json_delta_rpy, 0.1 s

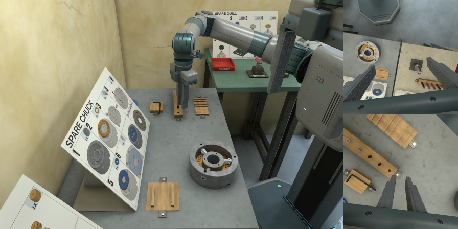R 541 -303 88, 0 0 -100, -21 98 0, 23. L 527 220 414, 0 0 -100, 0 100 0, 128. Base. Camera 846 473 648, -25 -76 -59, -95 32 0

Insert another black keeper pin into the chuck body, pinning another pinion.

{"right": {"position": {"x": -2.2, "y": -13.3, "z": -5.7}}}
